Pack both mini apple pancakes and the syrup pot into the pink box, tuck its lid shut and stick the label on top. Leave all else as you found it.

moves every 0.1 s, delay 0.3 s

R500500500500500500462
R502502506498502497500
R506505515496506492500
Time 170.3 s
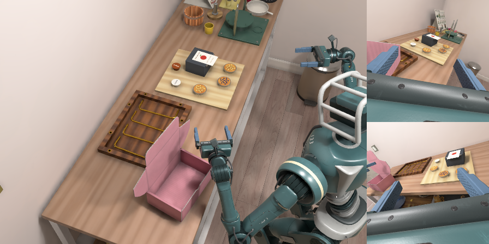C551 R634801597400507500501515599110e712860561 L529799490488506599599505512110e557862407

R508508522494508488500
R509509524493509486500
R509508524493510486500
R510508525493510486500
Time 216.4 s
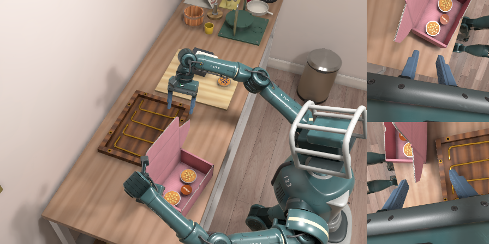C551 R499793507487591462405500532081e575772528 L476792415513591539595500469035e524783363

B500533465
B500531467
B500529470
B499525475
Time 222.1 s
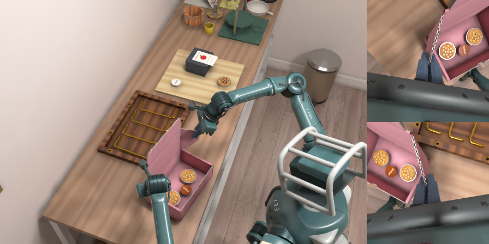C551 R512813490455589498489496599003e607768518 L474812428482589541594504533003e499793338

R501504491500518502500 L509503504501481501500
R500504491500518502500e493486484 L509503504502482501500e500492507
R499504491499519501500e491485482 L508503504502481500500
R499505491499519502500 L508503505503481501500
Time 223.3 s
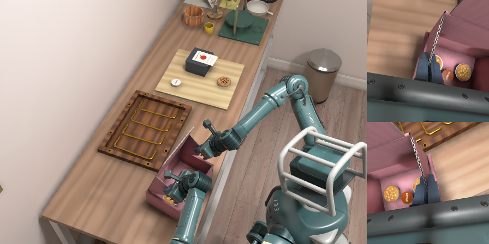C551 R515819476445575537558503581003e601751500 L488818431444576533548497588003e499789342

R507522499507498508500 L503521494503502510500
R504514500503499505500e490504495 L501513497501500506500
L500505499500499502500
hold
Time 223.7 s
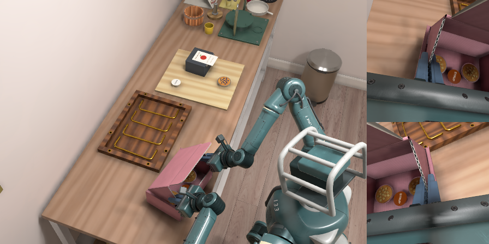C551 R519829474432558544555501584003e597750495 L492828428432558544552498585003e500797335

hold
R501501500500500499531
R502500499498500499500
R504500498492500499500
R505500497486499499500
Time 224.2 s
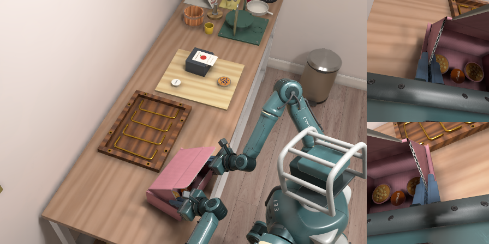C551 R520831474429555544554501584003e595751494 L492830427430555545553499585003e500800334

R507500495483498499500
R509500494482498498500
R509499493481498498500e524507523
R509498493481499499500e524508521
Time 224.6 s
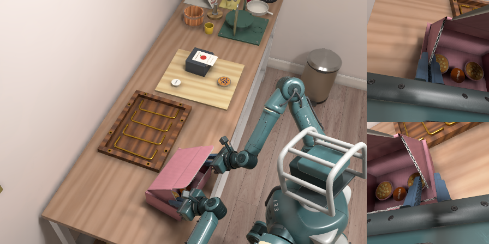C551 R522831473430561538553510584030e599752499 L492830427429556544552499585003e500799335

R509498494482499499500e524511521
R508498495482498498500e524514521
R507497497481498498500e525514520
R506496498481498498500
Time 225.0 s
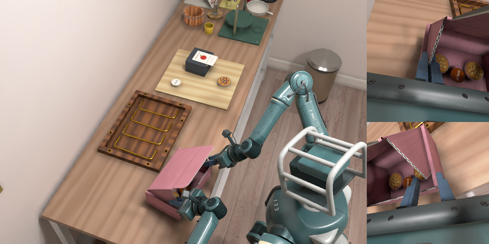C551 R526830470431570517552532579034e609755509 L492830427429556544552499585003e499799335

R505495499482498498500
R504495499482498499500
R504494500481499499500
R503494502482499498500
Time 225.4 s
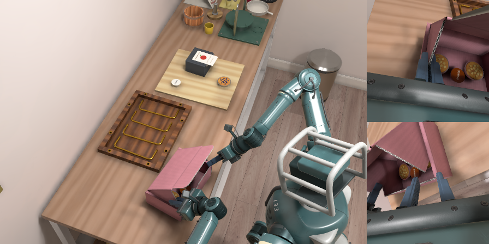C551 R529829469433574495551552569034e620762518 L492830427429556544552499585003e500799335

R502493504482498498500
R501492504481498499500
R500491505481498499500
R500491506482498498500
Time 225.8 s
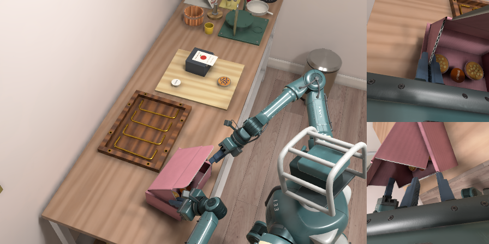C551 R531827469434571473551567553034e628770524 L492830427429556544552499585003e500799335

R499491507482498498500
R498490508481498499500
R499489508481498499500
R499488507482498498500
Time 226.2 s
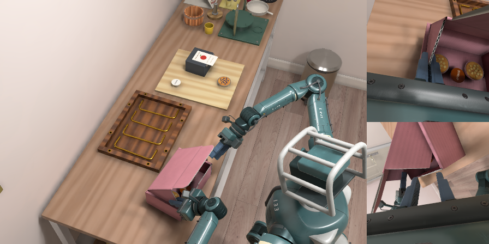C551 R531823472437562453552579534034e634783530 L492830427429556544552499585003e500799335

R498488507482498498500
R498487506481498499500
R498486504481498499500
R497485502482499498500
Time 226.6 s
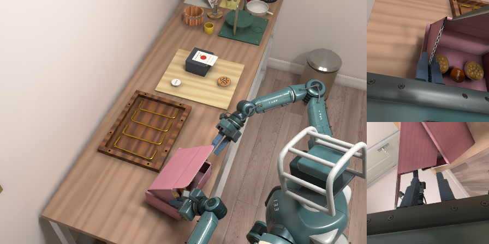C551 R531818475440547436553584512034e636793532 L492830427429556544552499585003e499799335

R497481494482499498500
R496478486482498499500
R494479477483498499500
R492482472485499499500
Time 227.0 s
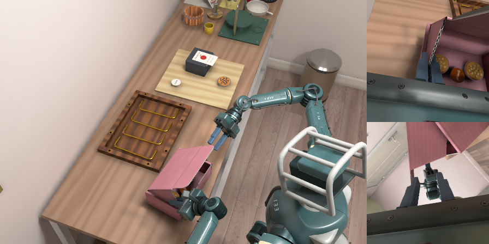C551 R530812477442529423555583490034e636799533 L492830427429556544552499585003e500799335

R490489474486499499500
R490495481488499499500
R494498490492499499500
R498500497
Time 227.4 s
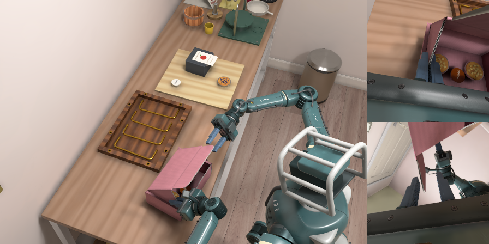C551 R527803468445509417557577470034e630803534 L492830427429556544552499585003e499799335

hold
hold
R497499501500498500493 L500500500501500499540
R495498503500497499500 L500500499501500499540
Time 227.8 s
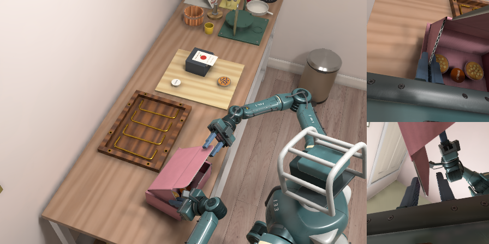C551 R524802463446500416558572462034e626806533 L492830427429556544552499585003e499799335

R497498502500497499493 L501499499500500500540
R500499501500499500493 L502499499500500500540
R500500500500500500493 L502499500500500500540
R500500500500500500493 L502498498500500499540
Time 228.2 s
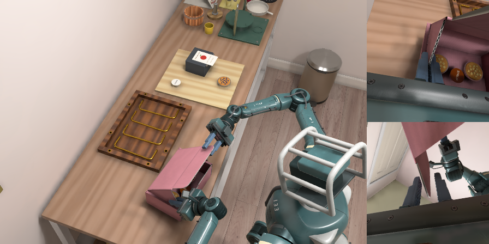C551 R523802463448500415560572463027e624806533 L492830427430556544552499585003e500799334

L509496494498500494540e503489497
R500500500500500500495e500497500 L517493489495501488540e504487493
Re500496500 L521491485493501485540e505487492
R500501500500500500497 L518491482492501484540
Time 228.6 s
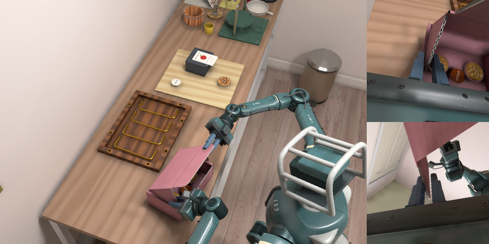C551 R523801464449500414560571464013e623806533 L493830427430557544552499585020e500799334

R500501500 L507493476492501484540
L494495470492501484540
L479499466494501488535
L467502467496501492500
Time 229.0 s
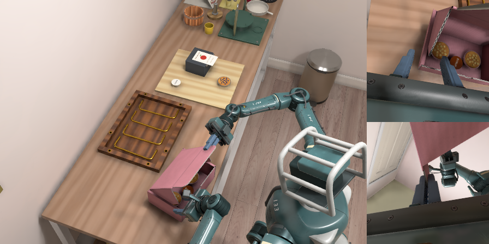C551 R523801464449500414560571464003e623805533 L500826420444573538553496585056e502793330

R500500500501500499504 L460503472497501493500
L457501480497501494500
L456496498498500496500
R499501500 L459492517498500497500e484491527
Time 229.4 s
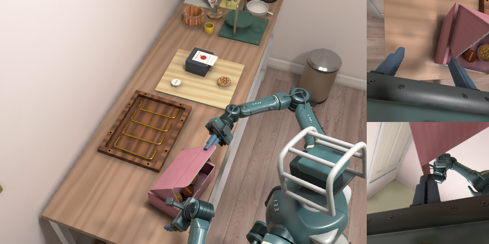C551 R523801464449499414560572463003e624806533 L492825407459585532553495584092e509797316

L464490532498500497500e479486540
L471490540498500498500
L480494545498500498500
L489499548498500497500
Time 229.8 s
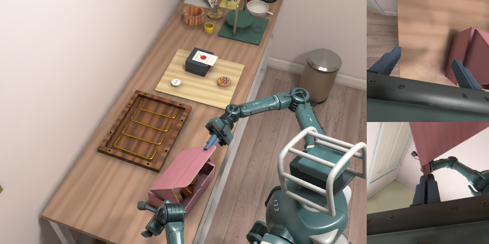C551 R523801464449499414560571463003e623805533 L474824405466589529553493584100e507797319

L499505548498500497500
R501501500502500501500 L507510548498500497500
R502503499504500506500 L511512547498500497500
R504506498507500510500 L513512545498500497500
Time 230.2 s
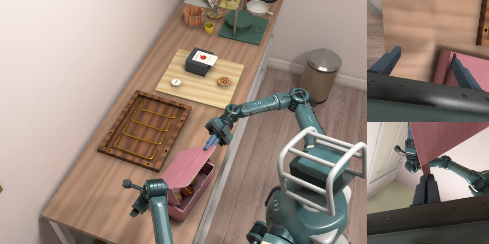C551 R523801464449499414560571463003e623806533 L464821423471592526553493584100e499792339

R505508497509500513500 L514513545499500497500
R505508498510500515500 L513513545499501497500
R504508498510500516500 L513512545498501496500
R504508498510500515500 L513513543498500496500
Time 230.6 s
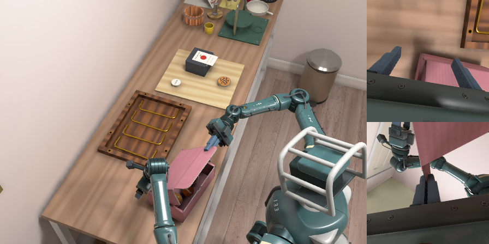C551 R524802463449499414553578467003e624807533 L468826443476594523553493585100e497792359

R503508498509500514500 L512517534499500497500
R502507498508500513500 L511519523
R502507498508500513500 L510515509500500499500
R502508499509501515500 L510510499
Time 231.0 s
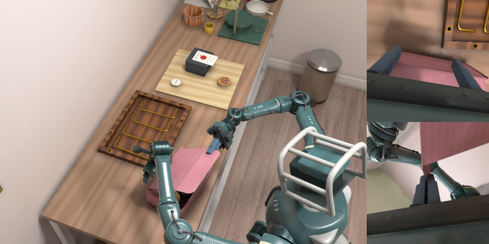C551 R526806462449500414534592479003e625811533 L474832463482596520553492584100e499793379

R501509499510501516500 L507504497
R500510499510501517500 L503501499
R500510500510501517500
R500509500510501517500
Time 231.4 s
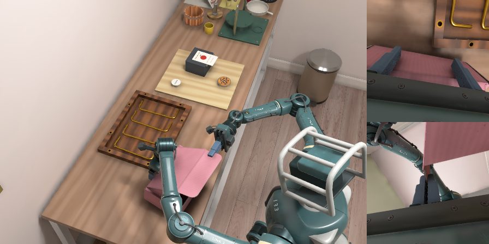C551 R527809461449500414515599491003e626814533 L478838468484597520553491584101e500796384

R499509500510501517500
R499509500510501517500
R498510501510501517500e501506499
R497509501510501518500e498507498
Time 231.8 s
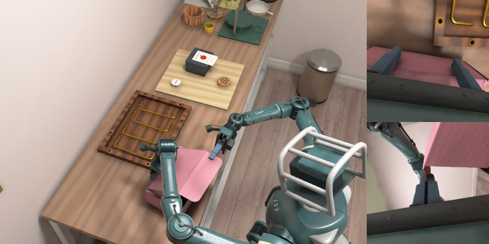C551 R528813461449500414490599506003e627819532 L479839468484597520553491584100e500796383

R497509501510501517500
R497509502510501517500
R496508503510501517500
R495508503510501517500
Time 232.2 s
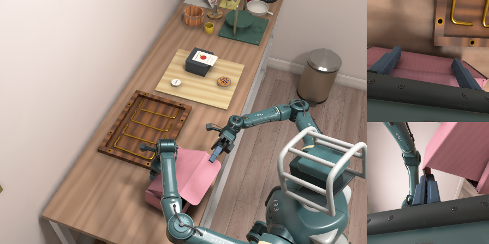C551 R527817461449500414465592520003e627822532 L479839468484597520553491584100e500796383

R494508503510501517500
R494507504510501517500
R493507504510501516500
R493505504508501514500
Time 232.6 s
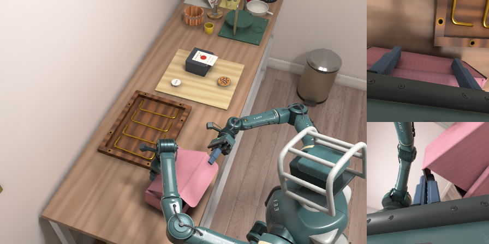C551 R526821462449500414444576533003e626827531 L479839468484597520553491585100e500796383

R495502503503502506500
R498498502498502496500
R500494501494501489500
R501492500491501485500
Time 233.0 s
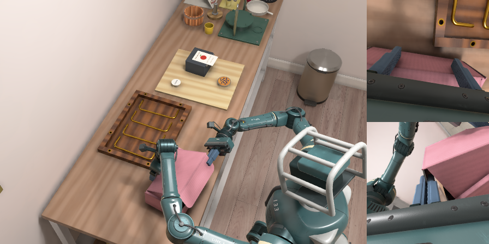C551 R524823463450500413428555542003e625831529 L479839468483597520552492585100e500796383

R501490499490501483500
R501490499490500483500
R501489500490500484500
R501489500491500484500
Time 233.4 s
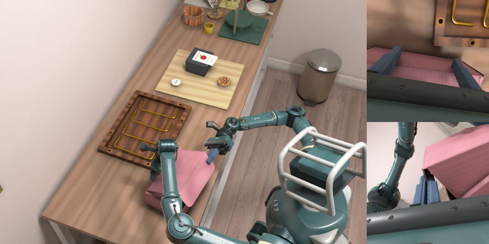C551 R524821463449500414436567538003e625829530 L479839468484597520553491585100e500796383

R501490499492500485500
R501492499493500487500
R500495500496500493500
R500498500499500498500
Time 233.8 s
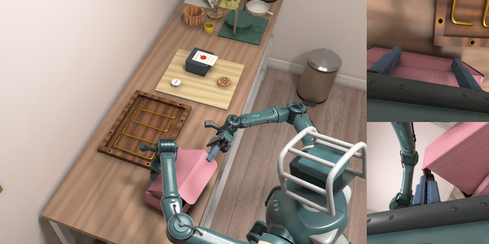C551 R525816463449500414456586526003e625824531 L479839468484597520553491584100e500796383

R500500500
hold
R500500500500500500540
R500500500500500500540
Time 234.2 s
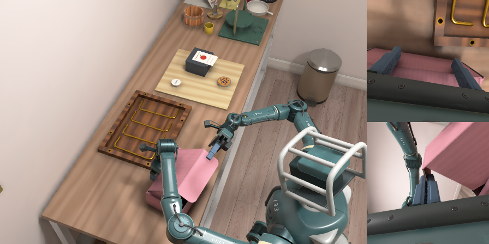C551 R525814462448500414467592520003e625822532 L479839468484597520553491584100e500796383

R500500500500500500540
R500501500500500500535
hold
hold
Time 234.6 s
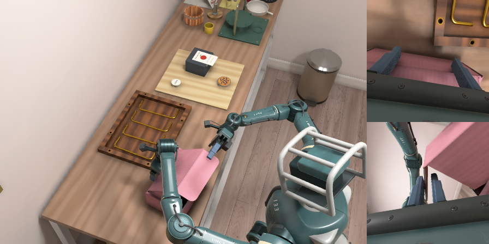C551 R525814463448500414467592520019e625822532 L479839468484597520553491584100e500796383

hold
hold
R501500502501500501500
R506500510504500502500
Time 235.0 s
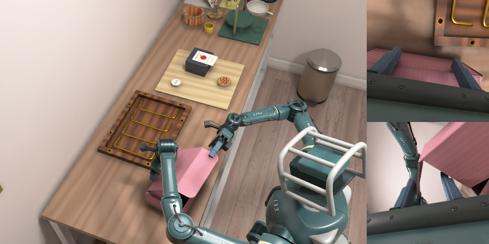C551 R525814462448500414467592520050e625822532 L479839468484597520553491584100e500796383

R511501519508500504500
R514500522511500506500 L500500500
R514499519513500507500e519486503
R511496510515501508500
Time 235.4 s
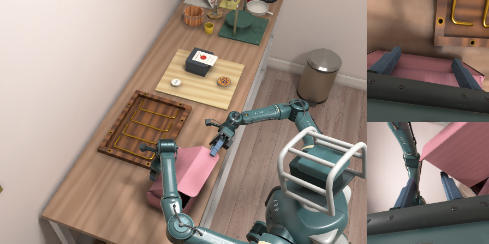C551 R527814465448502414465591524050e627821532 L479839468484597520553491584100e500796383

R507494501516501508500
R505492497516501508500
R504492496515501508500
R504492496516501508500
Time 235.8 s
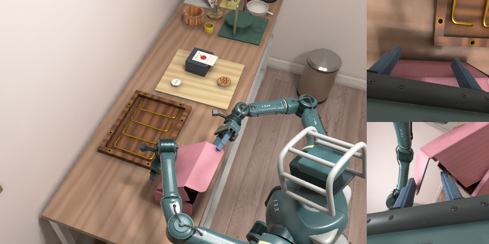C551 R532813472446514417456579542050e634816533 L479839468484597520553491584100e500796383

R504492496516500508500
R504492496516500508500
R504492496516501508500
R504492496516501509500
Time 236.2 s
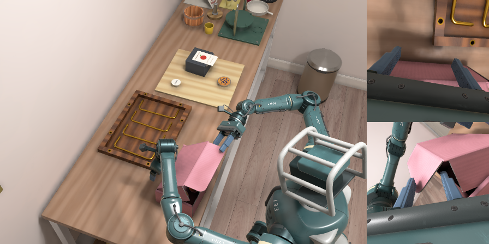C551 R534809470443527423448561560050e636810534 L479839468484597520553491584100e500796383

R504491497515501509500
R503491497514501507500
R502493498512501506500
R501496498507500504500
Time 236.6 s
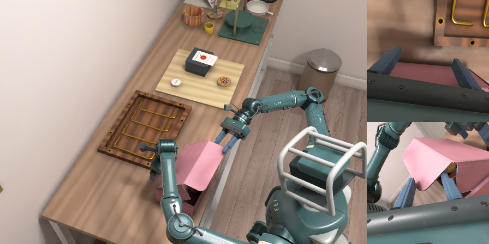C551 R536806469438537431442537572050e637805534 L479839468484597520553491584100e500796383

R501499500
hold
hold
R497501503499500499500
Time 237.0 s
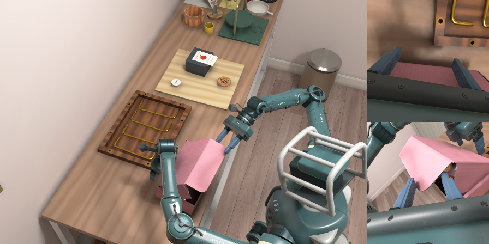C551 R536803468434541437440523577050e638802533 L479839468484597520553491584100e500796383

R494502506497500497500
R493503508496500497500
R493503508497500497500
R493503507497500497500
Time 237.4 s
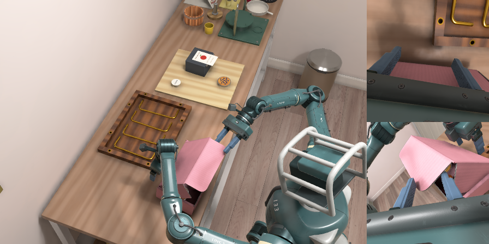C551 R536803469435541436441525577050e638802533 L479839468484597520553491584100e500796383

R494503507496500497500
R494503506496500496500
R496503505496500495500
R499503503495500491500e496497500
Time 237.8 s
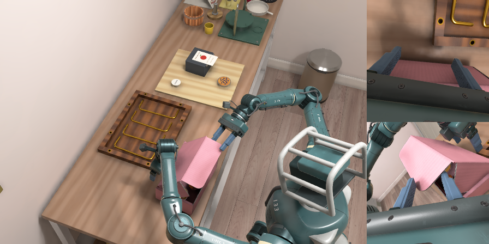C551 R533805472437541434442533575050e635803534 L479839468484597520553491584100e500796383

R502501500493500487500
R502501499493500484500
R501501500493500484500
R500501500492500484500
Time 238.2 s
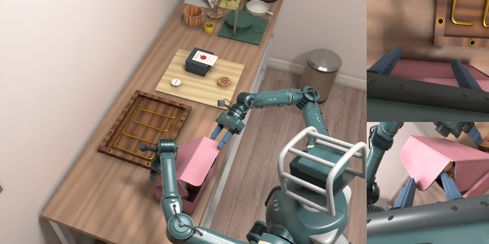C551 R531806474442542430447545572050e633804534 L479839468484597520553491584100e500796383

R500501500492500485500
R500500500493500486500
R500500500494500488500
R500500500497500493500
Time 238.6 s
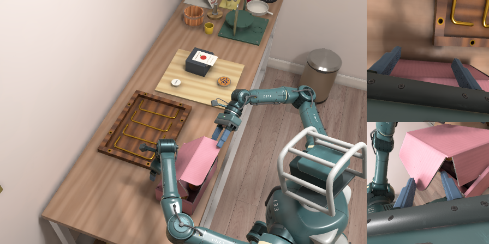C551 R532806474453546425460565565050e628802533 L479839468484597520553491584100e500796383

hold
hold
hold
R503497506
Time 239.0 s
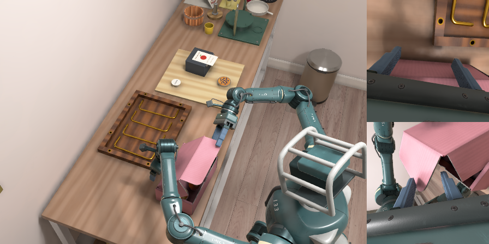C551 R532806474460547421470574560050e625801533 L479839468484597520553491584100e500796383

R506494513
R509494520500500501500
R511496522502499503500 L501500501
R510496515505499508500 L505500505500498500500
R506494505507498513500e513497500 L509500509500496500500
